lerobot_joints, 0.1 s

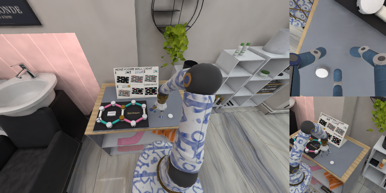R joints 14 25 16 121 -11 35 9, 447 -2 81, 1 1 -100, 100 0 1, 52, tips 0 -33 146, 29 17 146, -30 17 147. Torso joints 505. Base. Head -4 47. Camera 20 145 749, 68 -5 -73, -7 -100 0
{"j1.pos": 14.4, "j2.pos": 24.9, "j3.pos": 16.1, "j4.pos": 121.1, "j5.pos": -10.9, "j6.pos": 35.0, "j7.pos": 9.0, "grip.pos": 36, "thumb_x.pos": 0.0, "thumb_y.pos": -33.2, "thumb_z.pos": 146.1, "index_x.pos": 29.5, "index_y.pos": 17.3, "index_z.pos": 146.4, "middle_x.pos": -29.5, "middle_y.pos": 17.0, "middle_z.pos": 146.9, "t1.pos": 504.6, "forward.pos": 0.0, "left.pos": 0.0, "turn_left.pos": 0.0, "pan.pos": -4.1, "tilt.pos": 47.2}

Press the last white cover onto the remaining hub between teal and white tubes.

{"j1.pos": 21.2, "j2.pos": 25.4, "j3.pos": 14.9, "j4.pos": 120.1, "j5.pos": -11.0, "j6.pos": 35.4, "j7.pos": 1.2, "grip.pos": 36, "thumb_x.pos": 0.0, "thumb_y.pos": -32.9, "thumb_z.pos": 145.4, "index_x.pos": 29.3, "index_y.pos": 17.1, "index_z.pos": 146.3, "middle_x.pos": -29.5, "middle_y.pos": 16.9, "middle_z.pos": 146.9, "t1.pos": 504.6, "forward.pos": 0.1, "left.pos": 0.0, "turn_left.pos": 0.0, "pan.pos": -4.2, "tilt.pos": 47.1}
